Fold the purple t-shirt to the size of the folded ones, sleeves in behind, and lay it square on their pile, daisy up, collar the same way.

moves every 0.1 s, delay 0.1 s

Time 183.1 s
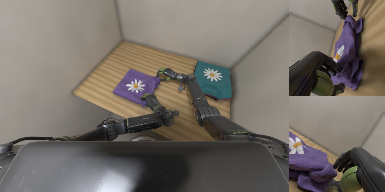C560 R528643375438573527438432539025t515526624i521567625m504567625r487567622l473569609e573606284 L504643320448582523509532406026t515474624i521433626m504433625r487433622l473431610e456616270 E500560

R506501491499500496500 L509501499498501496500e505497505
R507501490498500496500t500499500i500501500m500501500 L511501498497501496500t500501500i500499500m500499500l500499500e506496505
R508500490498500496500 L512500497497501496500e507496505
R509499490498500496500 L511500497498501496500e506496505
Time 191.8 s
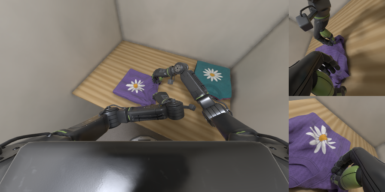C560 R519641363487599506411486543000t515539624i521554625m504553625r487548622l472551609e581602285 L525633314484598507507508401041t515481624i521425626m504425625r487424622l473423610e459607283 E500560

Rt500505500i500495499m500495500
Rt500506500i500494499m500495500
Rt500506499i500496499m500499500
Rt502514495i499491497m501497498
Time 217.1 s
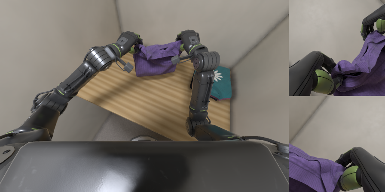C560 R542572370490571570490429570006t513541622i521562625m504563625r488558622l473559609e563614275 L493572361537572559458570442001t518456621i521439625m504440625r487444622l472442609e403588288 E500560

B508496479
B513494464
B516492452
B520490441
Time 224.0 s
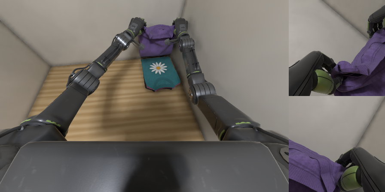C560 R548581432493553584497415553005t512541622i521561625m504563625r487558622l473559609e562586303 L499581423529557577462581455001t519455621i521438625m504440625r487444622l472442609e439575308 E500560

hold
hold
hold
hold
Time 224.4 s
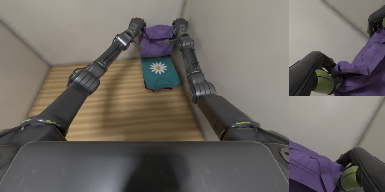C560 R548581432493553584497415553005t512541622i521561625m504563625r487558622l473559609e562586303 L499581423529557577462581455001t519455621i521438625m504440625r487444622l472442609e439575309 E500560

L500498497
hold
hold
hold
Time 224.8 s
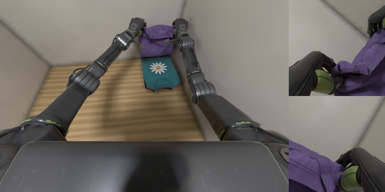C560 R548581432493553584497415553005t512541622i521561625m504563625r487558622l473559609e562586303 L499581423529557577462581455001t519455621i521438625m504440625r487444622l472442609e439575308 E500560

hold
hold
hold
hold
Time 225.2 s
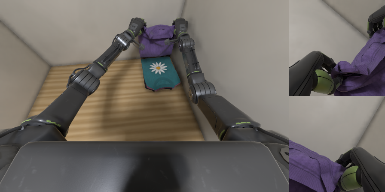C560 R548581432493553584497415553005t512541622i521561625m504563625r487558622l473559609e562586303 L499581423529557577462581455001t519455621i521438625m504440625r487444622l472442609e439575308 E500560

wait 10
R499500497 L500500497
R500502497500501500500 L500503496
R500505496 L501505495
R499507494499502501500 L501506494499500500500
R500509493498502501500 L501509493
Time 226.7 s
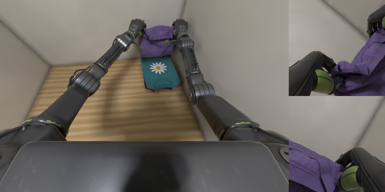C560 R548583431494554584498416554005t512541622i521561625m504563625r487558622l473559609e560588302 L499583422529557577462581454001t519455621i521438625m504440625r487444622l472442609e439578308 E500560

R500509493498502500500 L500510492499500499500
R501510492499503500500 L501510491498500499500
R500510491499503500500 L501510491498500500500
R500509490498502500500 L501509491
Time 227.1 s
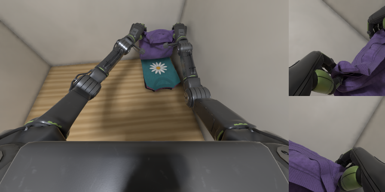C560 R549588428496556583501417556005t512541622i521561625m504563625r487558622l473559609e556593299 L500588419529559575463580452001t519455621i521438625m504440625r487444622l472442609e438582305 E500560

R501508490498502500500 L501509490498501500500
R501508490498502500500 L502508489
R501507490498502500500 L501508489498501500500
R501507489498502500500 L501508489498500500500
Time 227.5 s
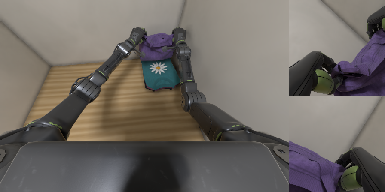C560 R549592425499558581503419558005t512541622i521561625m504563625r487558622l473559609e554597296 L500592416530561574463578451001t519455621i521438625m504440625r487444622l472442609e437586303 E500560

R501507489 L501507489498500500500
R502508489499502500500 L502508489498501500500
R502507489498502500500 L502507489498501500500
R501507489498502500500 L502508489
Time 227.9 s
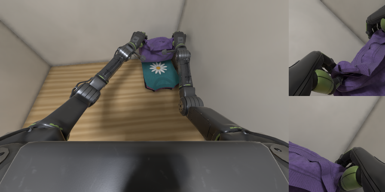C560 R550596421501561580504420560005t512541622i521561625m504563625r487558622l473559609e552601292 L501596412530563572462577448001t519456621i521438625m504440625r487444622l472442609e435589301 E500560

R502507489498502500500e500506493 L501508489499500500500
R501508489e503506493 L501508489498500500500
R502508489499501500500e502506493 L502507489
R501508490499501500500e500506494 L502508490499501499500
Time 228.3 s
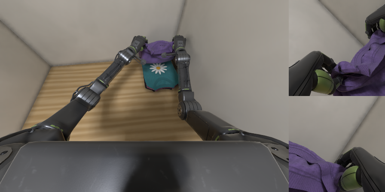C560 R551601416502563578505422562005t512541622i521561625m504563625r487558622l473559609e552605289 L502600407530565570462576446001t519456621i521438625m504440625r487444622l472442609e435594298 E500560

R501507490499502500500e501506494 L502508490499501499500
R501507489498502500500e502505493 L501509489498500500500
R502507489 L501508489
R502507490499501500500 L501507489499501500500
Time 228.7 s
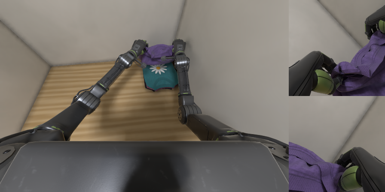C560 R551605412504564576507424564005t512541622i521561625m504563625r487558622l473559609e553608285 L502605403531566568463575445001t519456621i521438625m504440625r487444622l472442609e434597295 E500560

R501508490499501500500 L502508489499501500500
R501508490499501500500 L501509490498500500500
R501508489498501500500 L501508490
R501506490 L501506490499501500500
